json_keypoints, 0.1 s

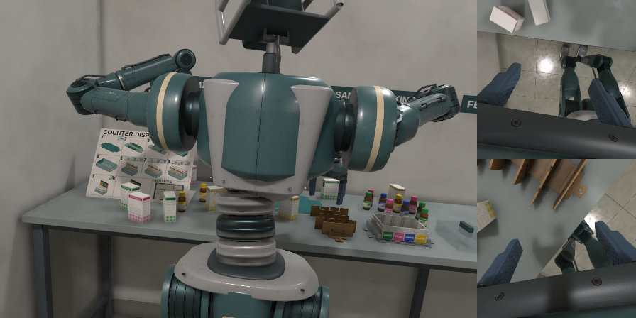R 406 -188 146, 0 0 -100, -62 -79 0, 97. L 317 289 343, -1 -1 -100, -1 -100 1, 90. Base. Camera -684 -59 482, 96 15 -21, 17 -98 7
{"right": {"points": [406.7, -187.9, 265.6, 442.5, -141.8, 145.6, 370.2, -233.8, 145.7]}, "left": {"points": [318.4, 290.6, 463.4, 317.2, 234.2, 344.1, 317.8, 344.2, 342.8]}, "base": [0.0, 0.0, 0.000]}

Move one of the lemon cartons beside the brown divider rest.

{"right": {"points": [406.4, -188.1, 265.6, 442.3, -142.1, 145.5, 370.1, -234.2, 145.7]}, "left": {"points": [318.2, 290.2, 463.6, 317.0, 233.8, 344.2, 317.6, 343.8, 342.9]}, "base": [29.4, 32.8, -0.003]}
